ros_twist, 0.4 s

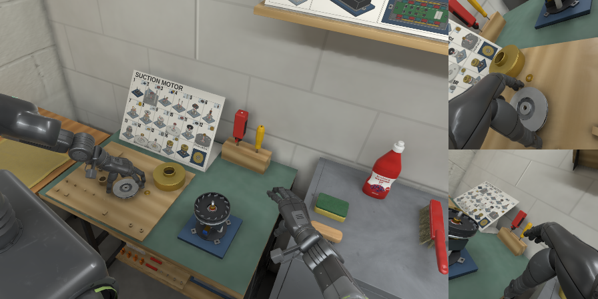R 553 -188 153, 34 55 -76, 50 58 64, 96, tips 15 -12 123, 21 106 124, 4 106 125, -13 107 122, -28 104 102. L 404 313 27, 0 0 -100, -84 55 0, 96, tips 15 11 123, 23 -104 125, 6 -105 125, -10 -40 66, -21 -39 59. Base. Camera -24 -387 868, 63 43 -64, 61 -79 7

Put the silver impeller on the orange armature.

right_twist: {linear: {x: 0.000, y: 0.000, z: 0.000}, angular: {x: 0.00, y: 0.00, z: 0.00}}
right_gripper: {position: 0.096}
right_thumb: {thumb_x: 0.000, thumb_y: 0.000, thumb_z: 0.000}
right_index: {index_x: 0.000, index_y: 0.000, index_z: 0.000}
right_middle: {middle_x: 0.000, middle_y: 0.000, middle_z: 0.000}
right_ring: {ring_x: 0.000, ring_y: 0.000, ring_z: 0.000}
right_little: {little_x: 0.000, little_y: 0.000, little_z: 0.000}
left_twist: {linear: {x: 0.000, y: 0.000, z: 0.000}, angular: {x: 0.00, y: 0.00, z: 0.00}}
left_gripper: {position: 0.085}
left_thumb: {thumb_x: 0.000, thumb_y: -0.022, thumb_z: 0.003}
left_index: {index_x: 0.001, index_y: 0.010, index_z: -0.001}
left_middle: {middle_x: 0.000, middle_y: 0.019, middle_z: 0.001}
left_ring: {ring_x: 0.000, ring_y: 0.000, ring_z: 0.000}
left_little: {little_x: 0.000, little_y: 0.000, little_z: 0.000}
cmd_vel: {linear: {x: 0.000, y: 0.000}, angular: {z: 0.000}}
